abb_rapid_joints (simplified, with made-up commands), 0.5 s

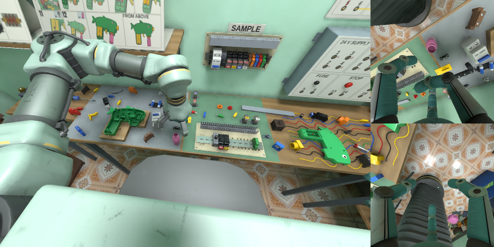R joints 100 112 -85 132 -130 129 -26, 199 -502 158, 0 0 -100, -100 0 0, 73, tips 0 -45 147, 38 22 147, -38 22 147. L joints 95 26 -94 125 -125 104 157, 388 66 121, 8 -1 -100, 0 100 -1, 59, tips 0 -26 110, 37 -22 147, -37 -21 147. Torso joints 321. Base. Head 7 55. Camera 96 6 546, 57 7 -82, 12 -99 0
T_ROB_R: MoveAbsJ [99.7,112.0,-84.6,131.8,-129.6,129.0,-26.0], v10, fine, tool0;
T_ROB_R: g_MoveTo 73.3;
T_ROB_R: Set_thumb [0.0,-45.3,146.7];
T_ROB_R: Set_index [38.4,22.1,146.8];
T_ROB_R: Set_middle [-38.4,22.1,146.8];
T_ROB_L: MoveAbsJ [95.3,26.0,-93.7,125.5,-124.6,104.1,157.0], v10, fine, tool0;
T_ROB_L: g_MoveTo 58.9;
T_ROB_L: Set_thumb [0.0,-26.2,109.7];
T_ROB_L: Set_index [37.3,-21.6,146.5];
T_ROB_L: Set_middle [-37.4,-21.4,146.7];
Set_torso [321.2];
Set_base [0.0,0.0,0.0];
Set_head [7.0,54.6];

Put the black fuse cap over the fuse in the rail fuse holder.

T_ROB_R: g_MoveTo 73.4;
T_ROB_R: Set_thumb [0.0,-45.3,146.8];
T_ROB_R: Set_index [38.8,22.3,146.9];
T_ROB_R: Set_middle [-38.8,22.2,146.9];
T_ROB_L: MoveAbsJ [98.6,26.3,-98.2,123.9,-123.3,100.4,135.3], v40, fine, tool0;
T_ROB_L: g_MoveTo 58.6;
T_ROB_L: Set_thumb [0.0,-26.1,109.2];
T_ROB_L: Set_index [37.3,-21.7,146.5];
T_ROB_L: Set_middle [-37.4,-21.5,146.7];
Set_base [0.0,-0.2,0.0];
